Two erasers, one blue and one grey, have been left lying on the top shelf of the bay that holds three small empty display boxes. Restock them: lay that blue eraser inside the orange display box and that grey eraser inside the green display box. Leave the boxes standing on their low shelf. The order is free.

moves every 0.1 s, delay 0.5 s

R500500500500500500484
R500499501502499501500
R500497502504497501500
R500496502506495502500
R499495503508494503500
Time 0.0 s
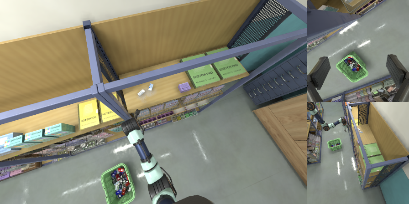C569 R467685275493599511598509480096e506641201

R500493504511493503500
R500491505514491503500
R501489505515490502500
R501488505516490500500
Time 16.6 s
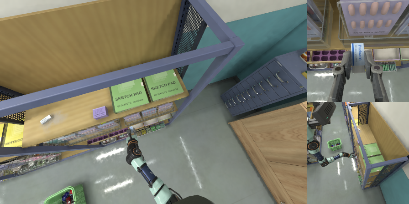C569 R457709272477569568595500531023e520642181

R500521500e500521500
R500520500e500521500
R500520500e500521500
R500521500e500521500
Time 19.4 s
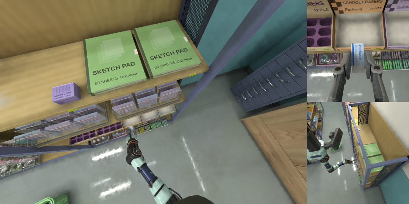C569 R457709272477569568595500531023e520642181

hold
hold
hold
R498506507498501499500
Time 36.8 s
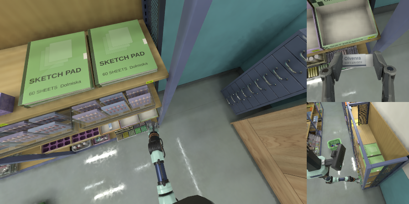C569 R496710285493573568599500511054e516641177

R490517526
R494518516
R496516510500499500500
R497513506
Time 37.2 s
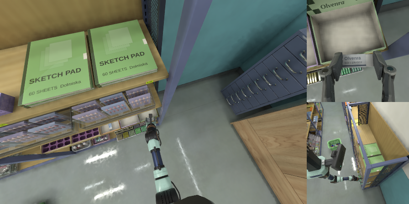C569 R492715298494576565600500510054e513642191

R498511504
R499508503
R500505502
hold
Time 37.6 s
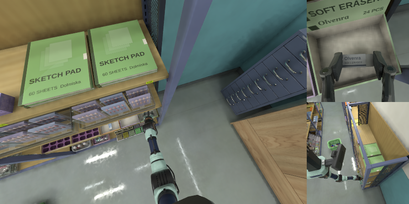C569 R487722310494576564600500510054e508639209

hold
hold
R500500500500500500521
hold
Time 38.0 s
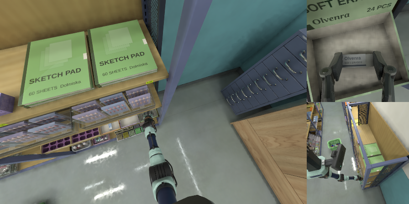C569 R487727313493576564599500511054e506637216

hold
hold
hold
hold
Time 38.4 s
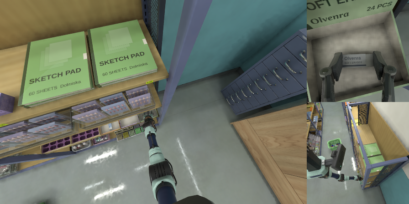C569 R487728313493576564599500511054e506637216

R500498499
R500495498499500500500
R501490495
R502485493
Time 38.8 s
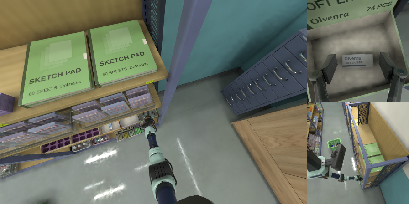C569 R487728313493576564599500511075e506637216

R505481487
R507479480501501500500
R510480470501501500521
R513483460
R515486459501500500500
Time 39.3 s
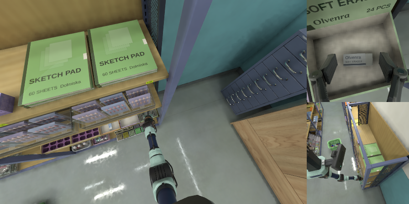C569 R487724311493577564599500511075e508639210

R514486462503500500500
R511488470504500500500
R509489477504499500500
R506492484504499500500
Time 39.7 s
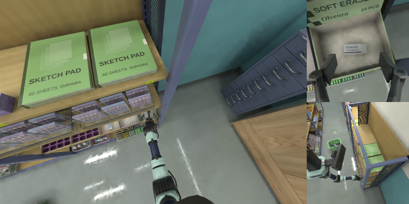C569 R489716303493577564599500510075e511641197

R503497493
hold
hold
hold
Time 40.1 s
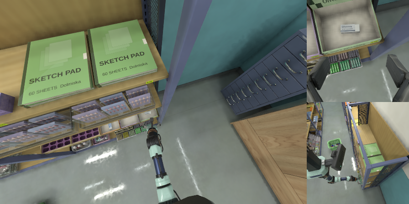C569 R495710285493574567599500510096e517641175

R500500499
R500500499
hold
hold
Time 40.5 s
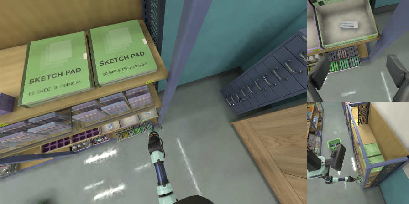C569 R496708283493572569599500511096e517641172

hold
hold
hold
hold
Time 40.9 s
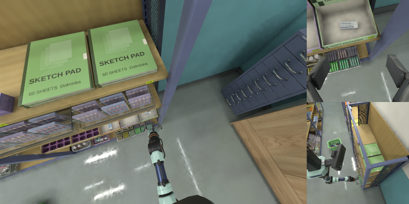C569 R497708282493572569599500511096e517641172

hold
hold
hold
hold
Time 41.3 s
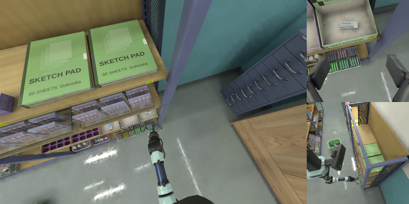C569 R497708282493572569599500511096e517641172

hold
hold
